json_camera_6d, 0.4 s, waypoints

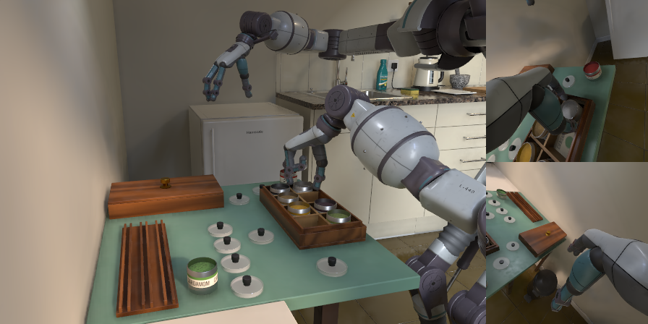R -40 -221 1293, 0 96 27, -83 16 -54, 119, tips 21 -14 152, 30 130 154, 6 130 155. L 164 52 1090, 0 96 28, 86 14 -49, 36, tips 21 -18 153, 22 -95 155, 9 -55 79. Base. Camera 1196, -1 -96 -28
{"right": {"position": [-0.040, -0.221, 1.293], "rotation": [0.563, 0.222, -0.796, -0.826, 0.156, -0.541], "gripper": 0.119, "thumb": [0.021, -0.014, 0.152], "index": [0.030, 0.130, 0.154], "middle": [0.006, 0.130, 0.155]}, "left": {"position": [0.164, 0.052, 1.090], "rotation": [0.511, -0.243, 0.824, 0.859, 0.139, -0.492], "gripper": 0.036, "thumb": [0.021, -0.018, 0.153], "index": [0.022, -0.095, 0.155], "middle": [0.009, -0.055, 0.079]}, "base": [0.000, 0.000, 0.000]}

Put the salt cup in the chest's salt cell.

{"right": {"position": [-0.040, -0.221, 1.293], "rotation": [0.563, 0.222, -0.796, -0.826, 0.156, -0.541], "gripper": 0.119, "thumb": [0.021, -0.014, 0.152], "index": [0.030, 0.130, 0.154], "middle": [0.006, 0.130, 0.155]}, "left": {"position": [0.160, 0.038, 1.078], "rotation": [0.511, -0.243, 0.824, 0.859, 0.140, -0.492], "gripper": 0.038, "thumb": [0.021, -0.017, 0.153], "index": [0.022, -0.097, 0.155], "middle": [0.009, -0.055, 0.082]}, "base": [0.000, 0.000, 0.000]}
